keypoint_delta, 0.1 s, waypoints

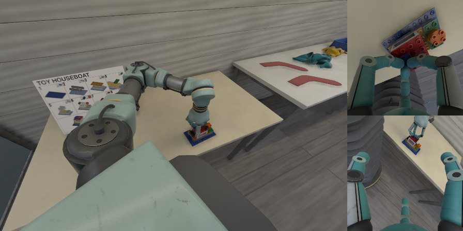R 394 297 22, -58 56 59, 73 2 69, 142, tips 0 -82 147, 71 41 147, -71 41 147. L 118 489 344, 7 100 3, 90 -7 43, 7, tips 0 13 131, 9 -5 130, -8 -5 130. Base. Camera 572, 0 75 66, 100 0 0

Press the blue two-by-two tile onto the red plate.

R500500501 L501512500510499505485501492t500503504i507496507m491496507 B499500500
